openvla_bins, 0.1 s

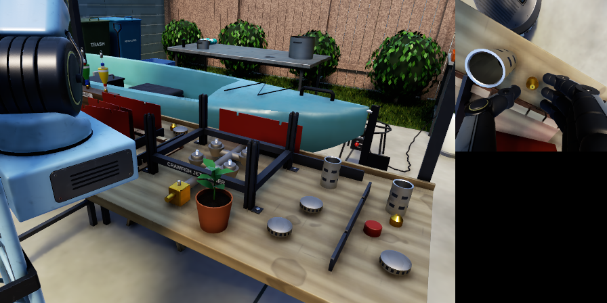R -574 -22 1135, -2 91 42, -99 -6 8, 40, tips 0 -33 176, 30 31 178, 0 31 178, -30 31 178. Base. Camera 544, 3 -91 -42

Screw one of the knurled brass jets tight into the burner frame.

128 130 130 128 128 128 68 128 128 128 128 128 128 128 128 128 128 128 128 128 128 128
